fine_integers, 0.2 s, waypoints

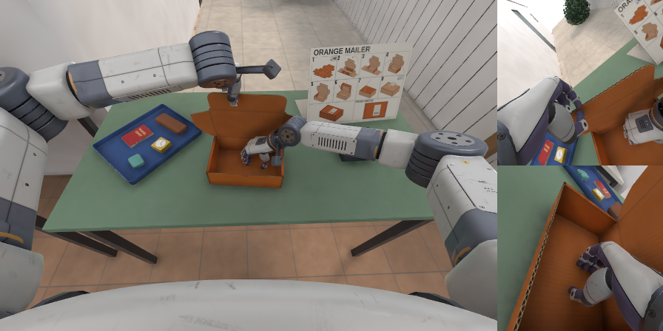R 558 -24 797, 1 0 -100, 34 94 0, 42, tips 15 20 124, 21 77 125, 5 76 125, -12 78 122, -28 81 109. L 594 38 1056, 18 -1 -98, -98 6 -18, 0, tips 17 -37 106, 20 -51 107, 6 -44 63, -9 -41 57, -21 -40 51. Base. Head 0 55. Camera 119 1 1403, 58 0 -81, 0 -100 0
55821,-2371,79707,5449,30837,30,4157,1481,1983,12375,2099,7667,12484,462,7613,12508,-1238,7820,12190,-2755,8061,10891,59410,3843,105596,-20653,21913,-1952,0,1736,-3694,10584,1952,-5086,10739,649,-4390,6325,-948,-4060,5684,-2146,-4038,5145,0,0,0,32,9529

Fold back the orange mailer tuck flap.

55717,-2700,78414,5458,30893,-18,4512,1515,1747,12435,2096,7714,12495,436,7686,12482,-1241,7803,12187,-2754,7997,10885,59359,3829,104662,-19806,21014,-3542,0,1949,-5266,9670,2228,-3606,9703,648,-4493,6256,-1050,-4251,5605,-2113,-4043,5127,-2,6,1,39,9527
